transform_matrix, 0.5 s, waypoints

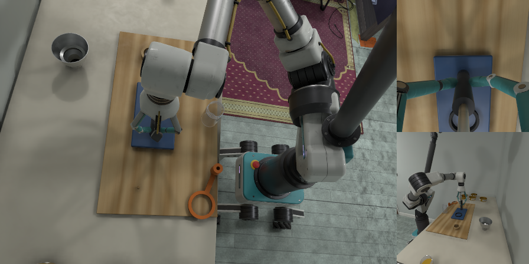R 572 2 90, 0 0 -100, 88 -48 0, 19, tips 0 -15 198, 14 8 199, -13 8 199. Camera 587 262 817, -17 -33 -93, -98 -6 19
matrix: 0.484 0.875 -0.002 0.572 0.875 -0.484 0.003 0.002 0.002 -0.003 -1.000 0.090; gripper: 0.019; thumb: 0.000 -0.015 0.198; index: 0.014 0.008 0.199; middle: -0.013 0.008 0.199

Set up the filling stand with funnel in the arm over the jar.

matrix: 0.820 0.573 -0.001 0.572 0.573 -0.820 -0.002 0.003 -0.002 0.001 -1.000 0.090; gripper: 0.024; thumb: 0.000 -0.018 0.199; index: 0.016 0.010 0.199; middle: -0.015 0.010 0.199
